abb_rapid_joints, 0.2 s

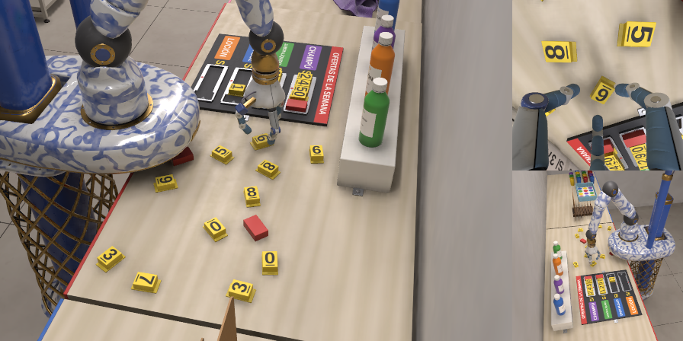R joints -22 29 -1 132 2 19 -107, 370 119 54, -1 0 -100, -60 80 0, 60, tips 0 -38 147, 33 19 147, -33 19 146. Torso joints 583. Base. Camera 601 -959 945, -17 71 -68, 97 22 0
MoveAbsJ [-21.7,29.3,-1.0,131.9,1.6,19.5,-107.3], vmax, fine, tool0;
g_MoveTo 60.4;
Set_thumb [0.0,-38.4,146.6];
Set_index [33.1,18.9,146.7];
Set_middle [-33.0,19.0,146.3];
Set_torso [583.4];
Set_base [0.0,0.0,0.0];

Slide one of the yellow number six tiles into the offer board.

MoveAbsJ [-20.8,33.1,-0.6,131.1,1.2,16.4,-108.0], vmax, fine, tool0;
g_MoveTo 60.5;
Set_thumb [0.0,-37.6,146.6];
Set_index [33.0,18.5,146.8];
Set_middle [-33.1,19.0,146.2];
